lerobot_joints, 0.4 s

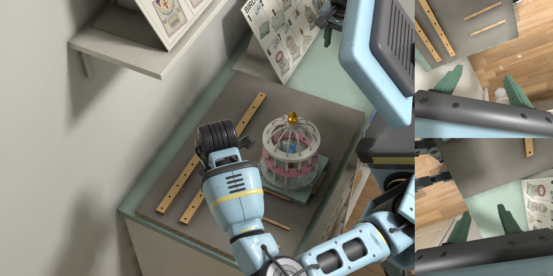R joints 142 55 -83 120 114 -105 -14, 400 -243 1063, 0 0 -100, 99 -12 0, 52. L joints 146 64 -91 108 108 -108 -78, 445 353 1070, 0 1 -100, -83 55 1, 80. Torso joints 368. Base. Camera 41 997 2196, 35 -53 -77, -87 -49 -6
{"right_j1.pos": 141.6, "right_j2.pos": 55.0, "right_j3.pos": -83.1, "right_j4.pos": 120.2, "right_j5.pos": 114.0, "right_j6.pos": -104.6, "right_j7.pos": -14.0, "right_grip.pos": 48, "left_j1.pos": 146.0, "left_j2.pos": 64.5, "left_j3.pos": -90.9, "left_j4.pos": 107.7, "left_j5.pos": 107.9, "left_j6.pos": -108.4, "left_j7.pos": -77.7, "left_grip.pos": 72, "t1.pos": 368.4, "forward.pos": 0.0, "left.pos": 0.0, "turn_left.pos": 0.0}

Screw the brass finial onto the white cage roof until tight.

{"done": true}
